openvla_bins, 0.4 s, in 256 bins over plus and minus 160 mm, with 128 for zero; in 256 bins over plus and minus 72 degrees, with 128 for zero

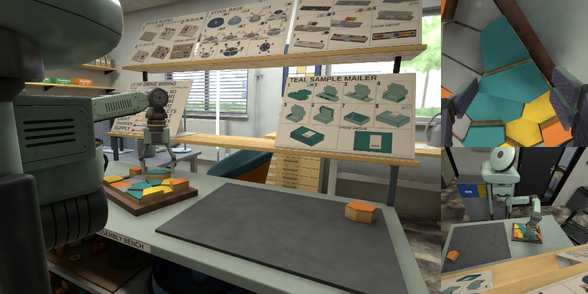R -219 78 878, -1 99 17, 98 -2 18, 84. Base. Camera 310, 1 -98 -18

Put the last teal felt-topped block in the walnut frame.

128 139 130 128 128 128 160 128 128 128
